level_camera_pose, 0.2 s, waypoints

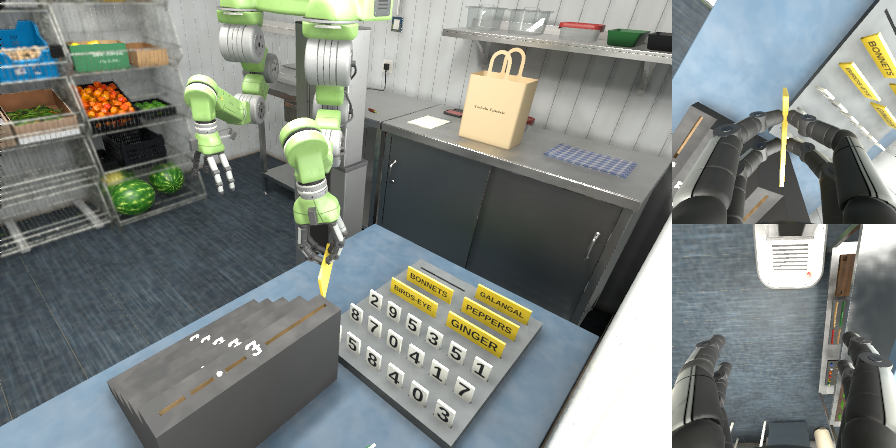R -350 515 1080, 0 100 0, 70 0 -72, 126, tips 18 -74 147, 18 74 147, -18 74 147, -18 -74 147. L -5 505 701, 18 98 -3, 98 -18 -10, 1, tips 18 9 144, 18 -8 144, -18 -8 144, -18 8 144. Base. Camera 678, 2 52 85, 100 -4 0
R413629520500600500570500428126t500500500i500500500m500500500r500500500 L499626425518598497598482490001t500500500i500500500m500500500r500500500 B500500500

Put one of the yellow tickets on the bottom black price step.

L485626423520598493594479473000t500489494i500516491m500518491r500481490
